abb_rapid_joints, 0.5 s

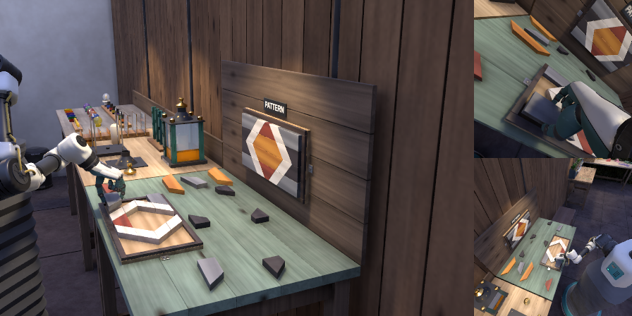R joints -39 28 133 -15 -74 69, 242 -368 62, 2 -2 -100, 70 -71 3, 29, tips 15 16 124, 15 74 125, 6 45 63, -10 42 56, -22 41 51. Torso joints 460. Base. Camera -1015 -1329 622, 89 36 -27, 37 -93 -1
MoveAbsJ [-39.2,27.5,132.7,-14.9,-73.9,68.8], vmax, fine, tool0;
g_MoveTo 28.5;
Set_thumb [15.3,15.9,124.4];
Set_index [15.1,74.2,125.2];
Set_middle [6.4,44.6,63.1];
Set_ring [-9.6,42.0,56.0];
Set_little [-21.7,41.4,50.8];
Set_torso [459.8];
Set_base [0.0,0.0,0.0];

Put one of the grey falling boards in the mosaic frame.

MoveAbsJ [-38.4,26.2,132.5,-15.2,-74.0,67.5], vmax, fine, tool0;
g_MoveTo 13.3;
Set_thumb [17.1,39.4,119.5];
Set_index [17.7,52.4,119.5];
Set_middle [6.4,44.6,63.0];
Set_ring [-9.7,41.8,56.4];
Set_little [-21.4,41.4,50.7];
Set_base [0.0,-0.1,0.0];
